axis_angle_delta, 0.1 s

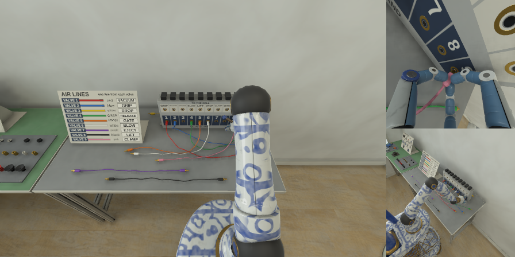R 672 -91 918, 78 1 -62, 32 -87 38, 9, tips 0 -14 131, 8 4 128, -13 6 131. Base. Head 0 48. Camera 18 151 1595, 67 0 -74, 0 -100 0

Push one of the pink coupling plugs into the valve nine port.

position: 0.4 0.0 -0.1; rotation: 0.00 -1.00 0.00 5.0; gripper: 0.0; thumb: -0.1 1.3 -0.9; index: -0.4 -0.4 -0.3; middle: 1.4 -1.1 -1.2
base: 0.0 0.0 0.0
head: -0.1 0.0
